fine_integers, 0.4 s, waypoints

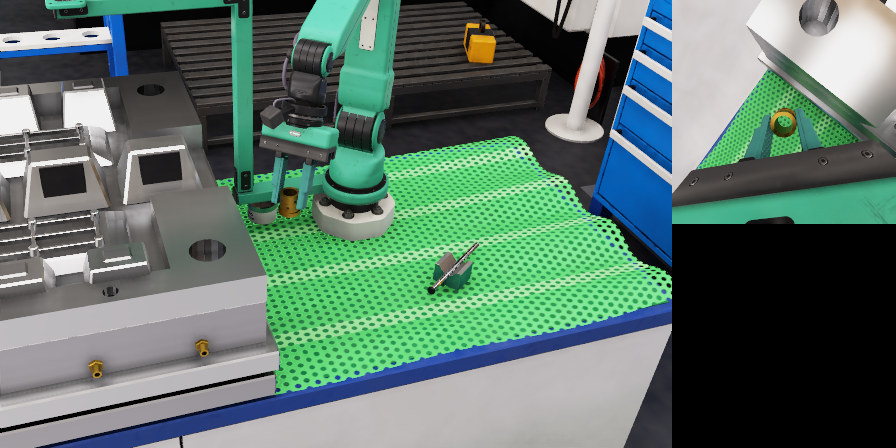R 286 -232 270, 28 -22 -93, -64 -77 0, 31. Camera 1269 -542 950, -76 30 -58, 33 94 6
28597,-23242,27006,28019,-10091,5153,3148

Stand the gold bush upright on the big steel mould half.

26614,-33843,28523,26475,-12891,4891,0
